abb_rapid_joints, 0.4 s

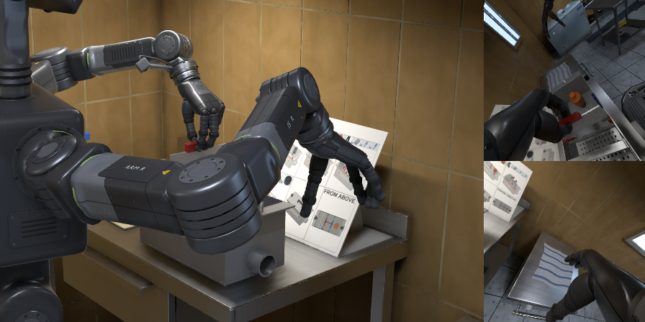R joints 123 77 -102 120 80 -76 44, 428 -334 274, 0 0 -100, 100 0 0, 96, tips 15 -12 123, 21 106 124, 4 106 125, -13 107 122, -28 104 102. L joints 98 57 -82 104 114 -70 -28, 431 177 249, -2 1 -100, -26 97 1, 7, tips 14 -34 125, 22 -55 125, 6 -56 125, -10 -43 56, -22 -42 51. Torso joints 322. Base. Camera -317 -1337 723, 47 83 -29, 87 -49 1
T_ROB_R: MoveAbsJ [122.6,77.0,-101.9,119.8,80.2,-75.8,44.2], vmax, fine, tool0;
T_ROB_R: g_MoveTo 96.0;
T_ROB_R: Set_thumb [15.0,-12.0,123.1];
T_ROB_R: Set_index [21.1,105.6,124.2];
T_ROB_R: Set_middle [4.0,106.3,125.3];
T_ROB_R: Set_ring [-12.5,106.7,121.6];
T_ROB_R: Set_little [-28.1,104.4,102.2];
T_ROB_L: MoveAbsJ [98.1,56.9,-82.0,104.1,114.3,-70.2,-27.6], vmax, fine, tool0;
T_ROB_L: g_MoveTo 6.6;
T_ROB_L: Set_thumb [14.2,-33.9,124.7];
T_ROB_L: Set_index [21.5,-54.8,125.5];
T_ROB_L: Set_middle [5.5,-56.2,125.2];
T_ROB_L: Set_ring [-10.2,-42.9,55.8];
T_ROB_L: Set_little [-22.1,-42.3,50.8];
Set_torso [322.5];
Set_base [0.0,0.0,0.0];

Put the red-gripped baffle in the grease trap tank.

T_ROB_R: Set_thumb [14.9,-12.0,123.1];
T_ROB_L: MoveAbsJ [96.6,57.7,-82.5,105.8,112.4,-68.3,-27.2], vmax, fine, tool0;
T_ROB_L: g_MoveTo 0.0;
T_ROB_L: Set_thumb [19.3,-55.8,116.7];
T_ROB_L: Set_index [19.8,-38.4,118.3];
T_ROB_L: Set_middle [5.3,-47.8,121.1];
T_ROB_L: Set_ring [-10.5,-42.3,56.4];
T_ROB_L: Set_little [-21.7,-42.3,50.7];
Set_base [0.1,-0.1,0.0];
